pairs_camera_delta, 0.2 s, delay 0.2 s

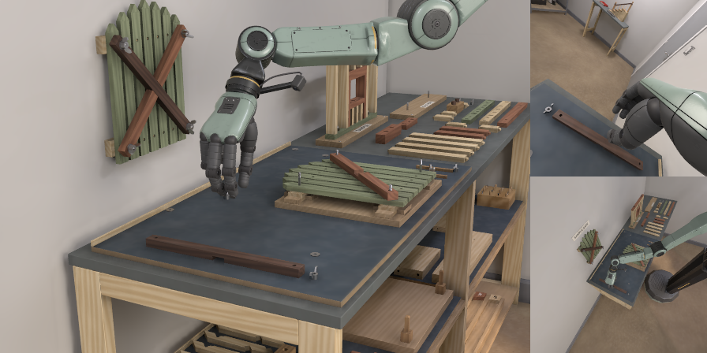R -54 13 1350, 2 95 30, -47 27 -84, 36, tips 20 29 149, 31 83 150, 8 83 150, -13 48 80. Base. Camera 580, -2 -96 -29

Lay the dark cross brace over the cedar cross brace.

position x=+1 y=+39 z=+12 grip=-1 thumb thumb_x=+0 thumb_y=+0 thumb_z=+0 index index_x=+0 index_y=+0 index_z=+0 middle middle_x=+0 middle_y=+0 middle_z=+0 ring ring_x=+0 ring_y=+0 ring_z=+0
